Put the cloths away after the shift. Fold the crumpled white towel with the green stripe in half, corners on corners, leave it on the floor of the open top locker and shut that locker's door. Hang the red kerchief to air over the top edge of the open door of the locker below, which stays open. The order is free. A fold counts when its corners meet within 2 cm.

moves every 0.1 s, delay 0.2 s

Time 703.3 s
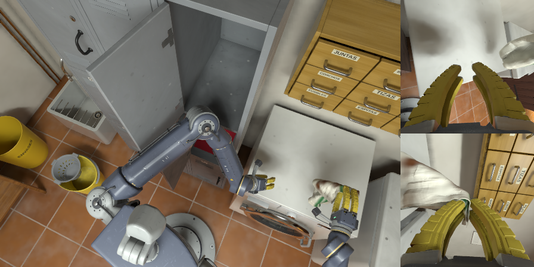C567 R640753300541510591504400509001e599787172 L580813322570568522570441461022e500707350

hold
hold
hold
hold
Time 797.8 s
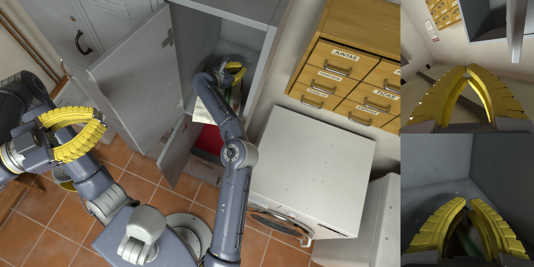C567 R544741433574534558561502421007e532706319 L449616308588496546454483587000e371660352

hold
hold
hold
R500500500500500500535
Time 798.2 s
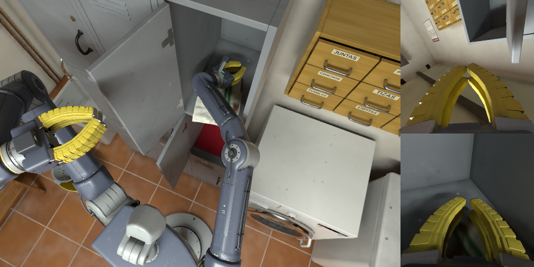C567 R543741432573534559562502422004e532706319 L449616308588496547454483587000e371660352

hold
R501500500
R501501500500501500500
hold
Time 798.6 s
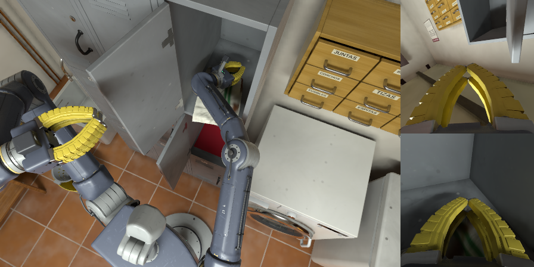C567 R543741432573534559562502422010e532706319 L449616308588496547454483587000e371660352

R500501501499501501500
R501500501499501501500
R501501501
R501501500500501500500
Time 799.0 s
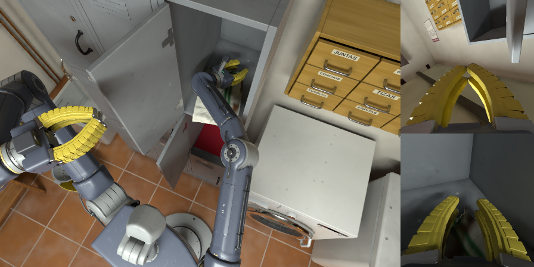C567 R544741433574535558561502421037e531707319 L449616308588496547454483587000e371660352

R502501500500502500500
R501502501
R501504501
R501505501500501500500
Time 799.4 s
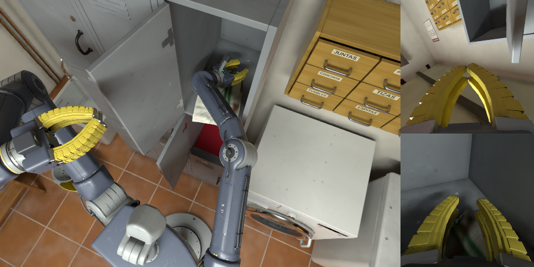C567 R544741433575536556559502420037e530708320 L449616308588496547454483587000e371660352

R502506501
R501506501
R502505500
R501504500500501500500
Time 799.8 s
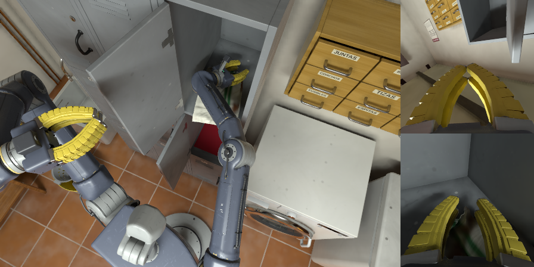C567 R545744433575536555559502419037e529710320 L449616308588496547454483587000e371660352

R501504501
R500504501
hold
hold
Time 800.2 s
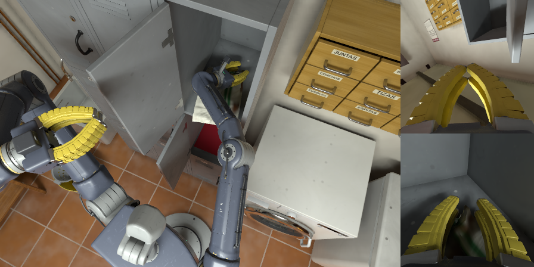C567 R545745434576536555558502418037e529711321 L449616308588496547454483587000e371660352

R500502500
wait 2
R500502500500500500490
R500502500500500500490
R500502500500500501490
hold
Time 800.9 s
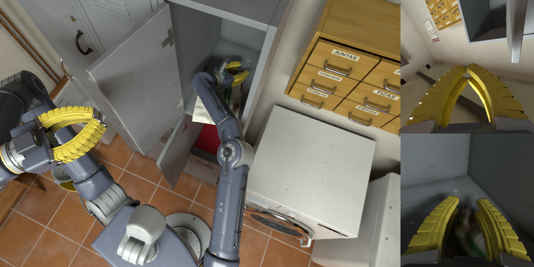C567 R545745434576535555558501419036e529711321 L449616308588496547454483587000e371660352

R499501501500500501490
R499501501500500500490
R499501501501500500490
R500501500501500500490
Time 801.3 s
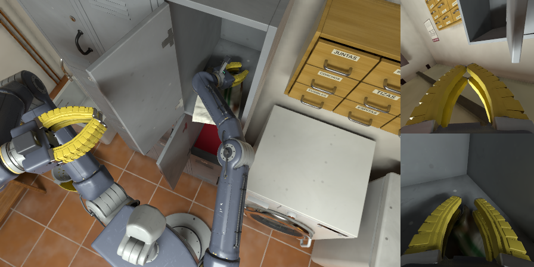C567 R545745433576536554558501418022e529711321 L449616308588496547454483587000e371660352

R500501500500500501491
R499501501500500501493
R499501501500500500494
hold
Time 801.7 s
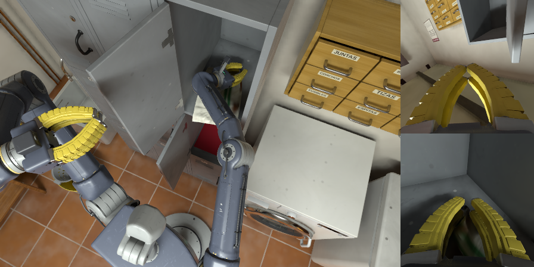C567 R546745433576536554558501418008e529711321 L449616308588496547454483587000e371660352

hold
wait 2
R500501500500500501490
hold
hold
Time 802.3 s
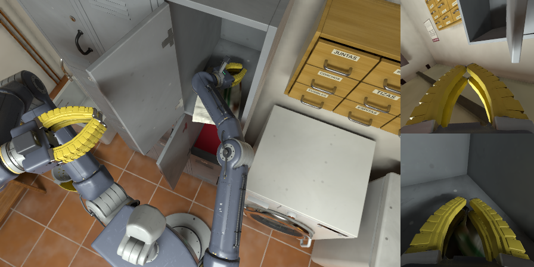C567 R545746433576536554558501418004e529711321 L449616308588496547454483587000e371660352

hold
hold
hold
R499500500501499500500
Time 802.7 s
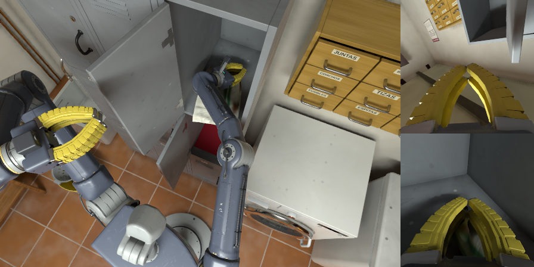C567 R546746433576536554558501418001e529711321 L449616308588496547454483587000e371660352

R499499500
R498496500500499500500
R498494499500499500500
R498493499500498499500
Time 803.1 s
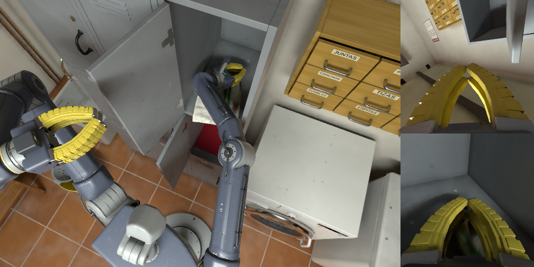C567 R545745433575536555558502419000e529711321 L449616308588496547454483587000e371660352

R499492499501498499500
R497491498501498499500
R497491497501497500500
R496492497500497500500
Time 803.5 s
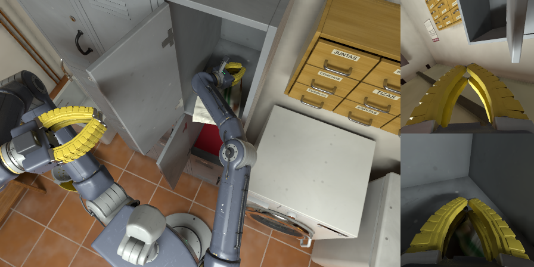C567 R544742433574534557561502420000e531707319 L449616308588496547454483587000e371660352

R495491497500497499500
R493491496501497499500
R493491495501496499500
R493491495501496499500
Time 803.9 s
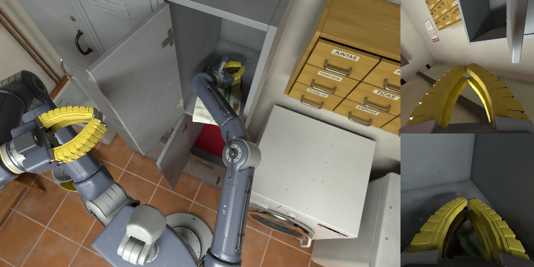C567 R542739432572533561564501423000e533703317 L449616308588496547454483587000e371660352

R492491495501497499500
R493493496500497500500
R495493497500497500500
R497495497
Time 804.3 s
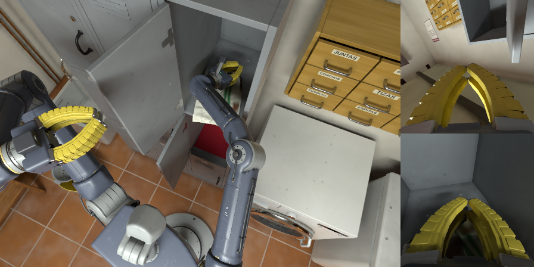C567 R539735430569531565568502427000e536699315 L449616308588496546454483587000e371660352

R497497498
hold
hold
hold
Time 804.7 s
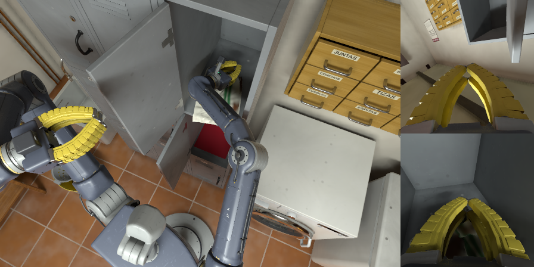C567 R537733429568531567570502428000e536697314 L449616308588496547454483587000e371660352

R499500499500499500500
R498500498500498500500
R497499496499497500500
R495499495499496501500
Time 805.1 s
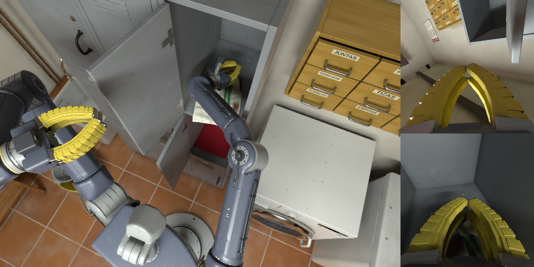C567 R537733428567531567571502429000e537697314 L449616308588496547454483587000e371660352

R493499494498495502500
R493499493498494502500
R492500492498494502500
R493500492498494502500
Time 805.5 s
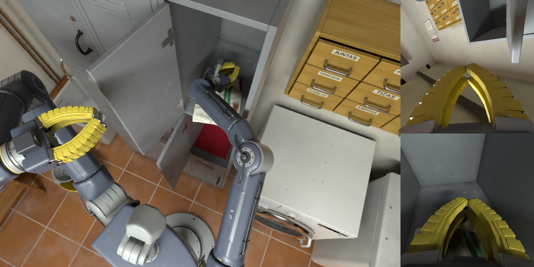C567 R534733426561534571575501434000e541694311 L449616308588496546454483587000e371660352

R492501492498494502500
R492501492497494502500
R491503493497494502500
R491503493497494502500
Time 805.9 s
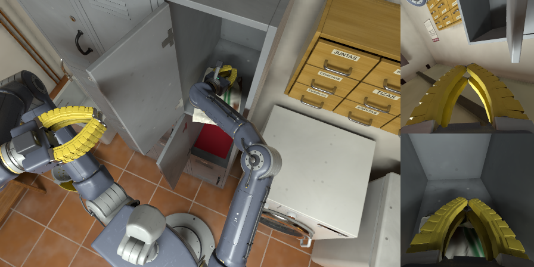C567 R531733422554538575581502441000e547692309 L449616308588496546454483587000e371660352

R491505493497493502500
R492504493497493502500
R493504494497494501500
R493503495498496501500
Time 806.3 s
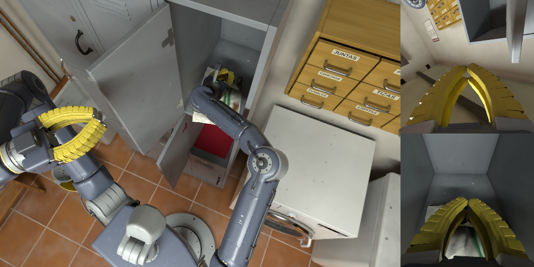C567 R527735419546543578586502449000e551691306 L449616308588496546454483587000e371660352

R494503496498497501500
R497502497499498501500
R499501499
hold
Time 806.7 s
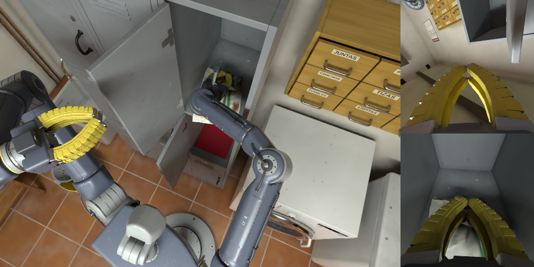C567 R525736418541545579588502453000e554691305 L449616308588496547454483587000e371660352

hold
hold
hold
hold
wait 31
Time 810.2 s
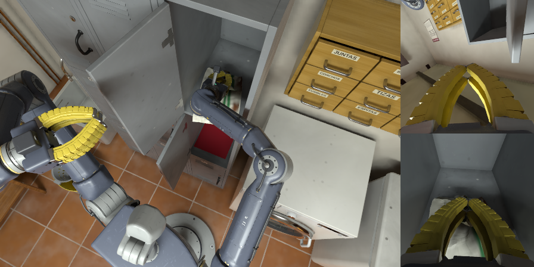C567 R525736418541545579588502453000e554691305 L449616308588496547454483587000e371660352

R502501500
R504501500500501500500
R507502501500503500500
R508503502500504500500
R510504502500505500500
R513505502500506500500
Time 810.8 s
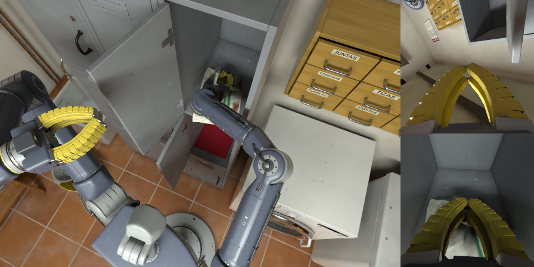C567 R527737418544545578587502450000e553692306 L449616308588496547454483587000e371660352

R514505502500506500500
R513505502500505500500
R512505502500505500500
R510505502500505500500
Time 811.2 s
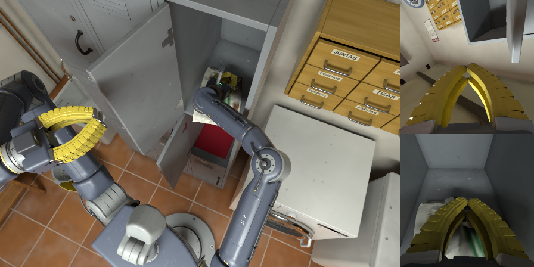C567 R533739419550545574583502444000e553693307 L449616308588496547454483587000e371660352

R507506503500504499500
R506507503500503499500
R505508503501503500500
R505507504501503500500
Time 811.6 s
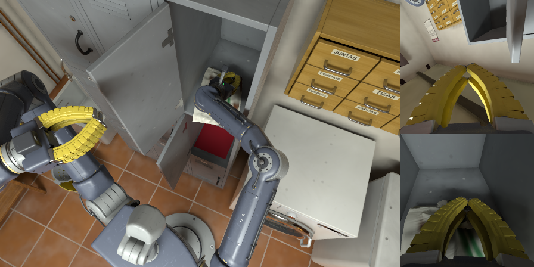C567 R536741420554545571579501439000e551695308 L449616308588496547454483587000e371660352

R504506504501503499500
R504505504500503499500
R504505505500503499500
R504503506501503500500
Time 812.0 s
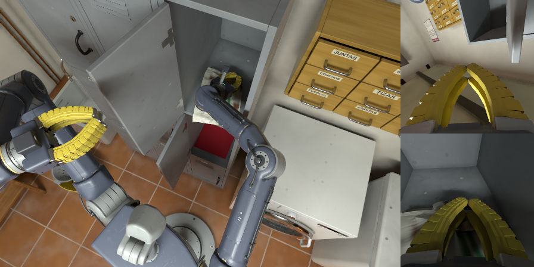C567 R538744421558544569576501435000e549697310 L449616308588496547454483587000e371660352

R503502507501504500500
R504500507501504499500
R503500507501504499500
R504500507501504499500
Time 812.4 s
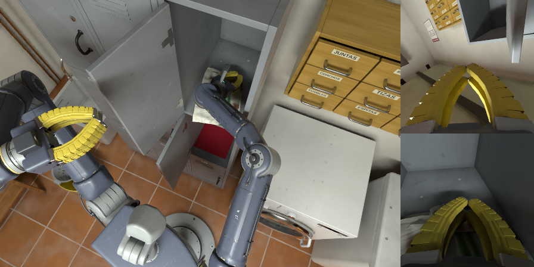C567 R540745424561543566573502431000e546700313 L449616308588496547454483587000e371660352

R504500508501504499500
R504500508501504499500
R504500508501504499500
R504500507501503499500
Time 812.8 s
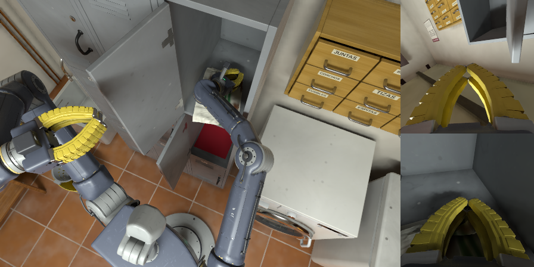C567 R542745427566541563568502427000e541702315 L449616308588496547454483587000e371660352

R504500507501503499500
R504500506501503499500
R503500506501503499500
R504500506501504499500
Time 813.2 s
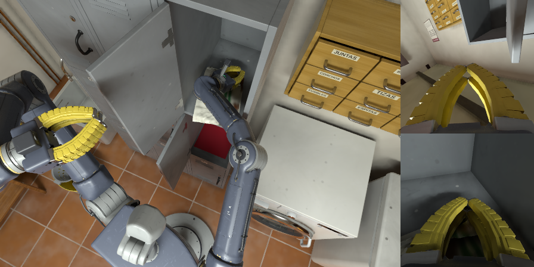C567 R543745430569540560565502424000e537706317 L449616308588496547454483587000e371660352

R504500506501503499500
R503501505501502499500
R503500503501502499500
R501500502
